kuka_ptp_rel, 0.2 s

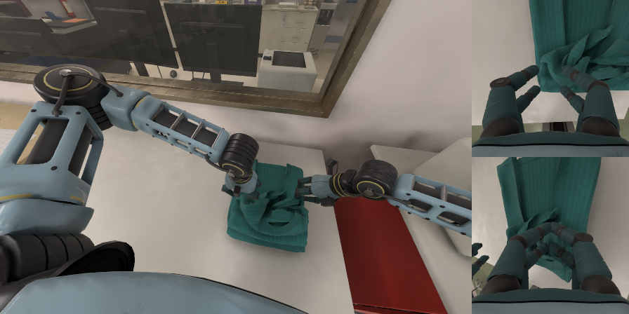R joints 89 64 -106 125 -99 47 -29, 428 -127 172, 21 44 -87, 6 -90 -43, 0, tips 19 -3 131, 19 5 132, -19 7 130, -19 -10 130. L joints 105 32 -109 128 -98 74 7, 366 64 203, 19 -1 -98, 1 -100 1, 33, tips 19 25 131, 19 -25 132, -19 -25 131, -19 24 131. Torso joints 713. Base. Head 15 50. Camera 128 20 659, 62 17 -77, 26 -97 0

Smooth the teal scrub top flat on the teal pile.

R: PTP_REL {A1 0.01, A2 0.00, A3 0.00, A4 0.04, A5 -0.04, A6 0.01, A7 0.05}
L: PTP_REL {A1 -1.08, A2 -4.00, A3 0.36, A4 -2.54, A5 -1.96, A6 -1.21, A7 -2.64}
L: GRIP(37.4)
L: SET_thumb({thumb_x 0.0, thumb_y 1.8, thumb_z 0.0})
L: SET_index({index_x 0.0, index_y -1.3, index_z 0.1})
L: SET_ring({ring_x 0.0, ring_y 1.6, ring_z 0.0})
